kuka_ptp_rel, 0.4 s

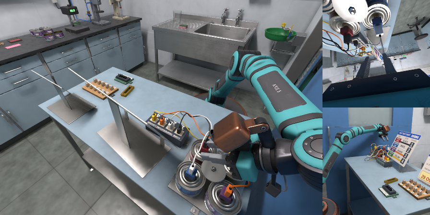R joints -39 33 53 -53 111 101, 816 404 212, 23 -78 -58, 96 28 0, 36. Base. Camera 1059 502 584, -45 -59 -67, -78 63 -2

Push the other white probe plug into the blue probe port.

PTP_REL {A1 2.54, A2 -10.60, A3 6.78, A4 20.80, A5 -2.91, A6 2.30}
